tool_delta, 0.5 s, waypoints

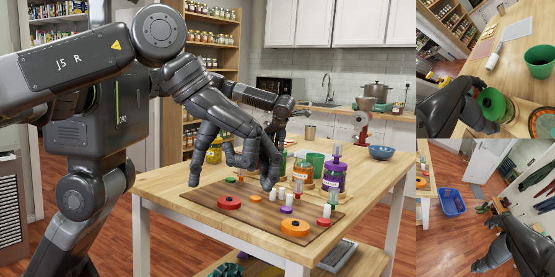R 37 164 472, 0 100 0, 100 0 1, 91, tips 15 -6 124, 24 100 125, 6 100 125, -10 41 66, -21 39 60. L 301 345 1387, 1 100 -1, 8 -1 -100, 87, tips 15 4 124, 23 -98 125, 6 -98 125, -10 -40 66, -22 -39 59. Base. Camera 480, 1 21 98, 100 -3 0

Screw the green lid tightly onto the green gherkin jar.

R500500500500500500501t500500500i500500500m500500500r500500500l500500500 L500502500501499454501t500501500i500500500m500499500r500500500l500500500 B500500500
